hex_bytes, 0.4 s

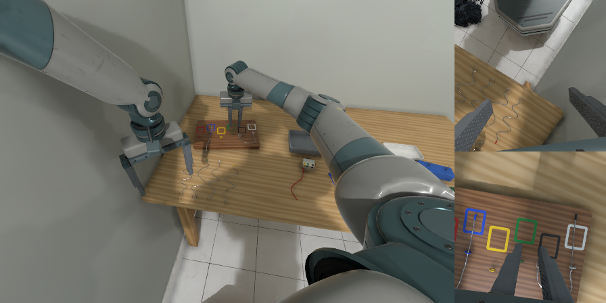R 35 574 766, 0 99 15, 100 0 3, 28. L -170 459 352, 0 100 0, -85 0 -52, 128. Camera 640, 0 70 71, 100 0 0

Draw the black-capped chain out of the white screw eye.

673B007E281E6C6782C888007FF800800800801000
